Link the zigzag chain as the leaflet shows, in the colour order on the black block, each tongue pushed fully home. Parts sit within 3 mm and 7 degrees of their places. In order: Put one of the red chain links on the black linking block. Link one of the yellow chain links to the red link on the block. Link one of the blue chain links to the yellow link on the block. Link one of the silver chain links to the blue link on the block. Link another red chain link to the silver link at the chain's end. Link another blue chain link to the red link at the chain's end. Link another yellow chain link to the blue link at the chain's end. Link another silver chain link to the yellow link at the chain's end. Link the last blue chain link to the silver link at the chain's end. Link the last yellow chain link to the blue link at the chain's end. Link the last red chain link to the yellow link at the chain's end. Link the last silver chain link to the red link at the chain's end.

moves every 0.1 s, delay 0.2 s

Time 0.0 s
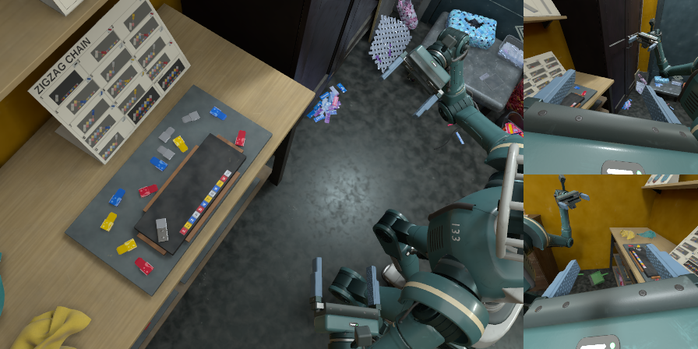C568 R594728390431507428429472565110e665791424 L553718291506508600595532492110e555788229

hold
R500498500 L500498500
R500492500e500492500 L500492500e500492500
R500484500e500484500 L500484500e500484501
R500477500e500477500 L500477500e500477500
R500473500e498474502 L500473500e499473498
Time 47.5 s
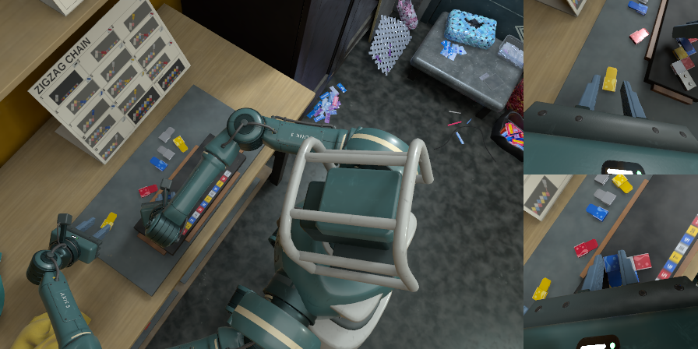C568 R452793349488577563598499519025e504734371 L410794330529571565591500459035e439735238

R509500515
R518501530e510490531
R525504539501501501500e516485540
R525507536e517490536
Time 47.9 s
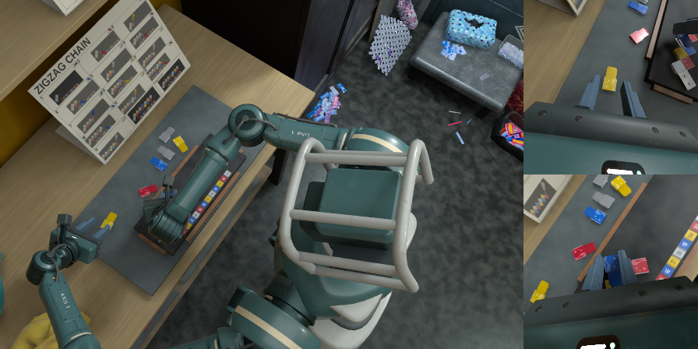C568 R453793350488577563598500519025e505734374 L410794330529570565591500459035e439735238

R517509521
R506509506
R501508498
R500506498
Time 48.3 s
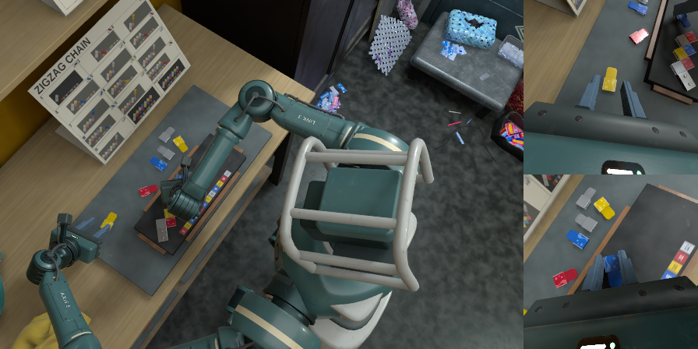C568 R462796364488576563598501518025e511730388 L411794330529571565591500459035e439735238

hold
hold
hold
R500501497
R501501494500500500500
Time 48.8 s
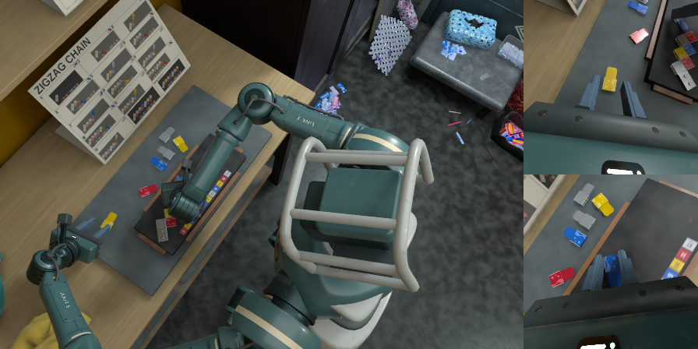C568 R462797364488576564598500518025e511731387 L410794330529571565591500459035e439735238

R502501491
R502500490
R502500488
R502500488500499500500
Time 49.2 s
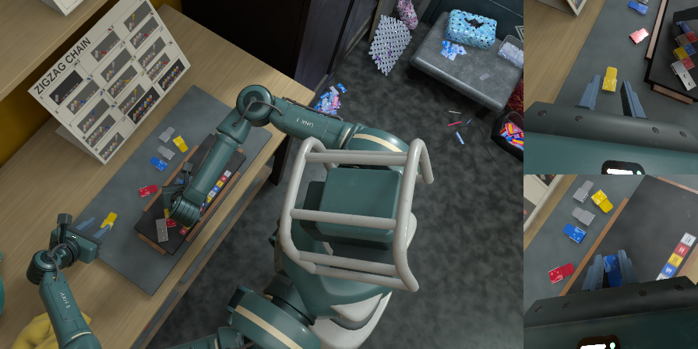C568 R463797362488576564598500518025e510732386 L410794330529571565591500459035e439735238

R502500490
R502500492
R501500495
hold
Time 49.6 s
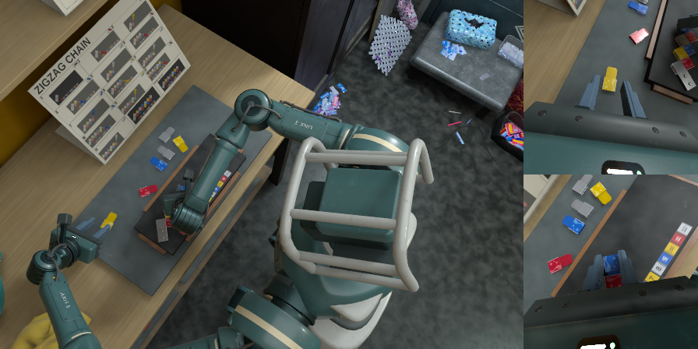C568 R464798357487576564598500519025e509732383 L410794330529571565591500459035e439735238

hold
hold
R500500500 L503508504
R500500499500500500510 L506515508
L506518509
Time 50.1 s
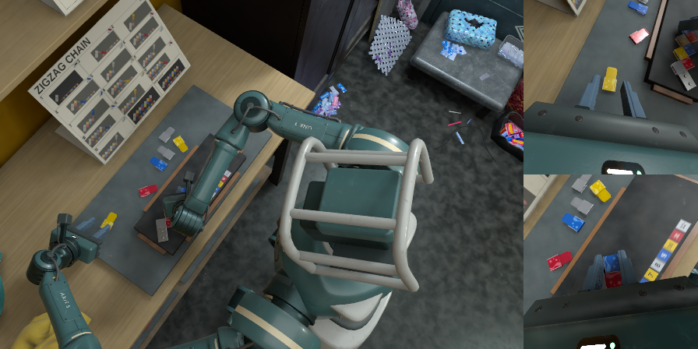C568 R464798356487576564598500519025e508733382 L410794330529571565591500459035e439735238

R500499500 L503515505500500500497
R500493500e500489501 L501511502
R501487502499499500500e499480501 L500507500500500500497
R507488509496493499500e508479518 L500503500
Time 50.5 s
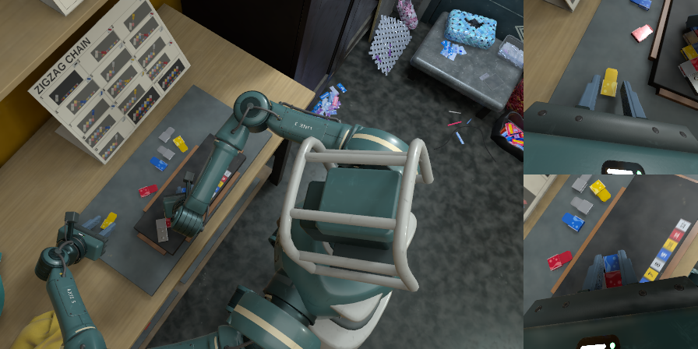C568 R464797356487576564598500519028e508733382 L412800333529571565591500459032e439738241

R515492518493487498500e521483537 L500502500500500500497
R523493527491482498500e534484551
R528491532491479497500e543482553 L500499500500500500497
R531491535493477496500e552485553
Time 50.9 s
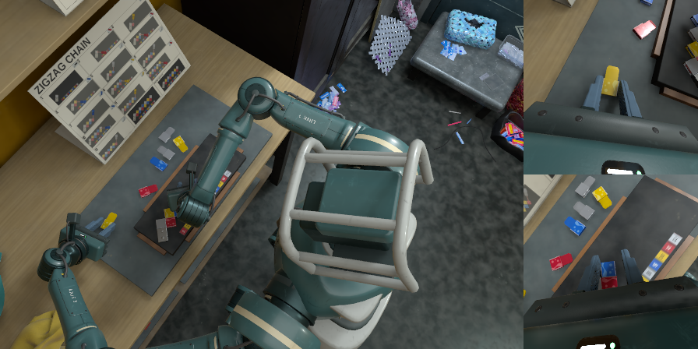C568 R467793360483579558596500528035e512725390 L412802333529570565591500459026e439740241

R533491537495476497500e562491551
R534491539498475498500
R535491539500475500500
R535490539503476502500
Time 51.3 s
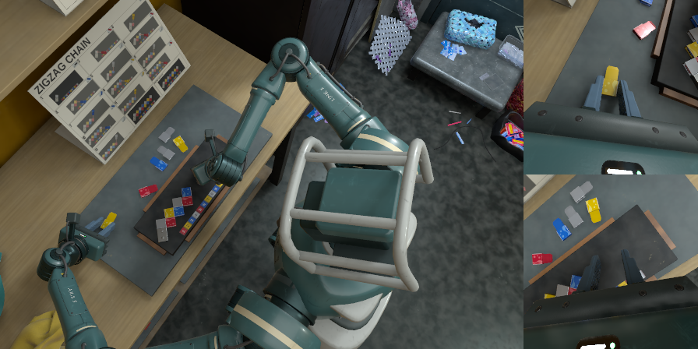C568 R477790372472585544584500554035e533719413 L412802333529570565591500459025e439739241

R534490539504476504500e590496520
R533490538505476506500e597502509
R533490536506477509500e606512497
R532489534506478511500
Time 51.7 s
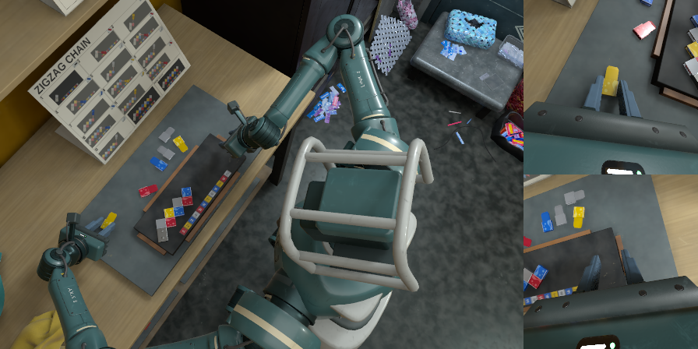C568 R493785391455584530556500583035e567716427 L412802333530570565591500459025e439739241

R529489532506480512500
R523490525504484511500
R516493518503488509500
R508495510502493505500
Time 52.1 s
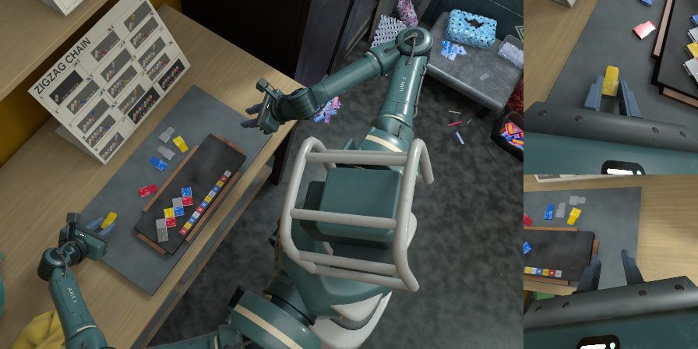C568 R506781405435574518526500596035e610724421 L412802333530570565591500459025e439740241

R503498504501498502500
hold
hold
R488503499500494499497 L500493500
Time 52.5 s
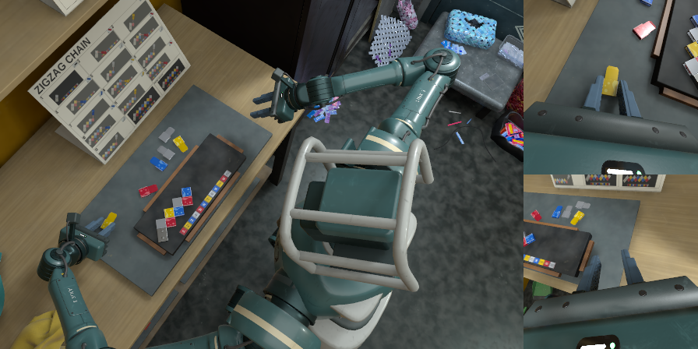C568 R510778409427567511515500599035e624729414 L412802333529570565591500459025e439739241

R474506497500487499500 L501486501499499500500
R459509495500480499500 L507482503496492501500
R452510494500476499500 L515483506494484503500e500472484
R455508494500478499500e446488521 L521485508493479503500e501464489
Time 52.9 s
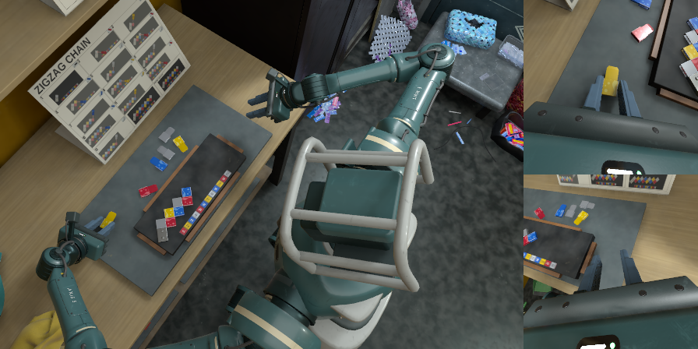C568 R505780409426568505507500600032e618727417 L413799333529571564591500459025e439738240

R462506495500482499500 L523489508493478501500
R466506495500483499500 L523491508493478501500
R468505496501484500500 L522493508494479500500
R470506496501486500500 L522495507495480499500e500472514
